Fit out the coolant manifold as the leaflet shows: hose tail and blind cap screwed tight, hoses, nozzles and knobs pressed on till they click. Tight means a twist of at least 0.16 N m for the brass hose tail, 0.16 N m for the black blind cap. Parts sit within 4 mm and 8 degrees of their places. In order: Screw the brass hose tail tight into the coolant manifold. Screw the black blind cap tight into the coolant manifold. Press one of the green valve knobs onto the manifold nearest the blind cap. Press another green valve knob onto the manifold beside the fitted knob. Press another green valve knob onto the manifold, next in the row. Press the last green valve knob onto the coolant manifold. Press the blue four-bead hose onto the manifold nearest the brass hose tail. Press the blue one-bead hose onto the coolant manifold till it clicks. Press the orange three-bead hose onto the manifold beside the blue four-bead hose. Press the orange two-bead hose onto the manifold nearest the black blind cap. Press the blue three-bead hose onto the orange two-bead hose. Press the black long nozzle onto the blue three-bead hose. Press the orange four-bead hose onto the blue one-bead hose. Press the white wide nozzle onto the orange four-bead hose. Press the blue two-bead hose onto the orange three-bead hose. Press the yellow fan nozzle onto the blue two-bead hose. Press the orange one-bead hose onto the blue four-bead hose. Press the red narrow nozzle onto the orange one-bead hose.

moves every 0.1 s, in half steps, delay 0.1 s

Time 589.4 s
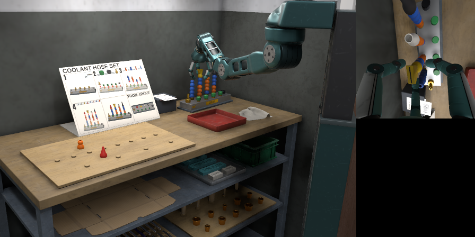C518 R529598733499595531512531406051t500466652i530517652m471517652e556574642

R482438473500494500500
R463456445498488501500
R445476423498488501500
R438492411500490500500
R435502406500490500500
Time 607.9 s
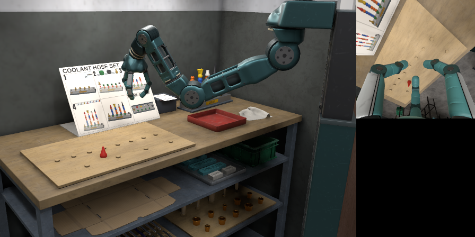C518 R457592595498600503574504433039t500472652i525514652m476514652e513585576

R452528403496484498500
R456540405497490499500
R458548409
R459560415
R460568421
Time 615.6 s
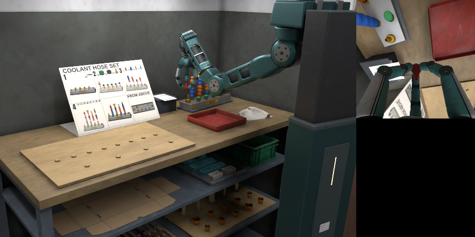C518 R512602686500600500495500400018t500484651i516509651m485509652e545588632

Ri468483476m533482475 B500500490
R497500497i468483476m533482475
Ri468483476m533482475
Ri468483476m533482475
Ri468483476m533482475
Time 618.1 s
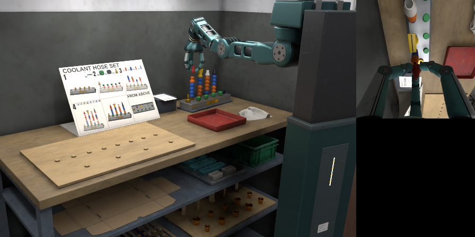C518 R520589724500600499519499402018t500484651i516509651m485509652e555552653

Ri468484476m533483475
Ri468484477m533483475
Ri468484477m533483475
Ri468484477m533483475
Ri468484477m533483475
Ri468484477m533483475
Ri468484477m533483475
R500514500498500500500i468484477m533483475
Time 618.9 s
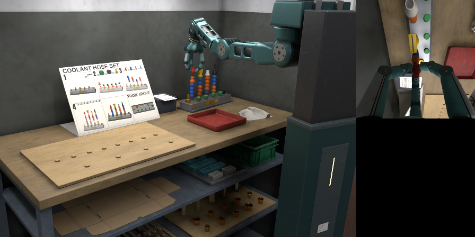C518 R520590724499600500519500402018t500484651i516509651m485509652e555553653

R498530501496500501500i468484477m533483475
R498534501i468484477m533483475
R500526502500500502500i467484477m533483475
R500520500i467484477m533483475
R500518500i467484477m533483475
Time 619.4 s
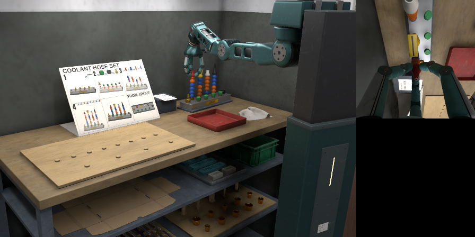C518 R519596724499600498519498402018t500484651i516509651m485509652e556555653

R500516498i467484477m533483475
Ri467484477m533483475
Ri468484477m533483475
Ri467484477m533483475
Ri467484477m533483475
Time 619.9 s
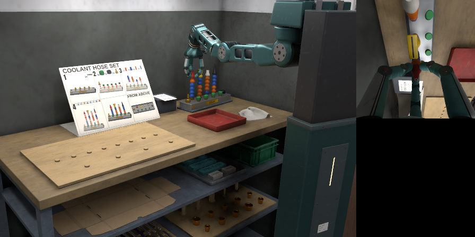C518 R519597724498600499519499402018t500484651i516509651m485509651e556557652

R500516500i467484477m533483475
R500520500i467484477m533483475
R500522500i467484477m533483475
R500526500i467484477m533483475
R500530500i467484477m533483476
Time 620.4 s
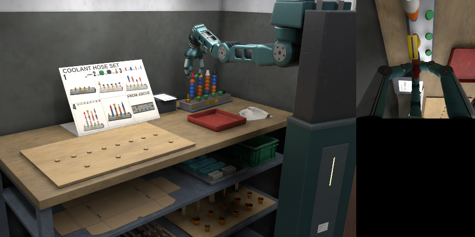C518 R519597724498600499519500402018t500484651i516509651m485509651e556557652

R500532500i467484477m533484476
Ri467484477m533484476
Ri467484477m533484476
R500526500
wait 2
R500518500
R500510500
R500510500
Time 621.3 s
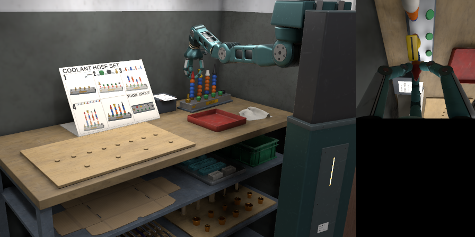C518 R519598724498600500519500402018t500484651i516509651m485509651e556558652

R500510500
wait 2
R500510500t500516492i479488488m521488488
Rt500503499i496498499m504498499
Rt500499500i501500500m499500500
Rt500499500i501501500
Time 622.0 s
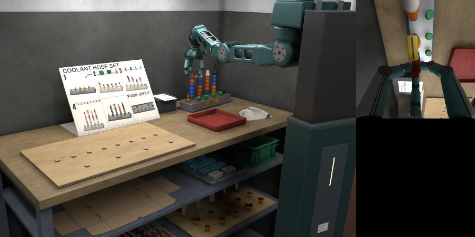C518 R519598724498600499519499402019t500483652i516509652m484509652e556557652

Rt500498499i501501499m499501499
Rt500498500i502501500m499501500
Rt500492500i507504500m493504500
Rt500489501i510506501m489506501
Ri507504501m491505501
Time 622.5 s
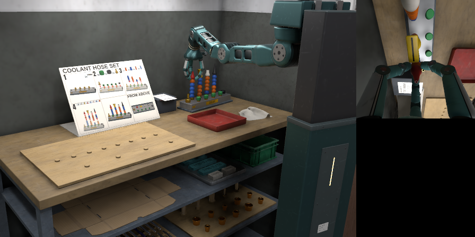C518 R519599724499600498519498402027t500479652i520511652m481511652e556558652

Rm495503500
Rt500498500m499501500
hold
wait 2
R500474500
R499448498
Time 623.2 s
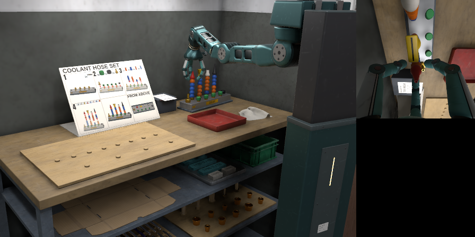C518 R519599724499600498519499402045t500469652i527515653m473516652e556558652

R491424487
R482420473
R465436450500490500500
R450464430500482500500
R441490417500478498500
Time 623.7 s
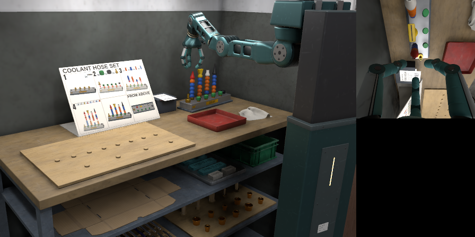C518 R516582719498600499521499402045t500469652i527515653m473516652e553551651

R441498417500480498500
R442504417500480498500
R447508423500480498500
R459514440
R473518460
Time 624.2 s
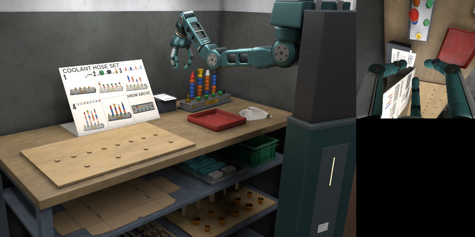C518 R501581698500600500539500408045t500469652i527515653m473516652e543563642

R486514482
R495506495
hold
hold
hold
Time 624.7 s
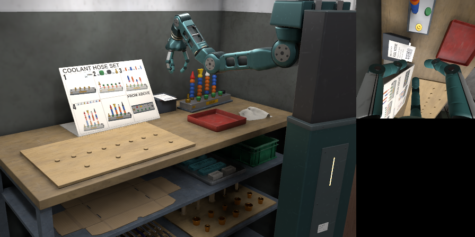C518 R497584692500600500540500408045t500469652i527515653m473516652e541566639

hold
hold
hold
hold
hold
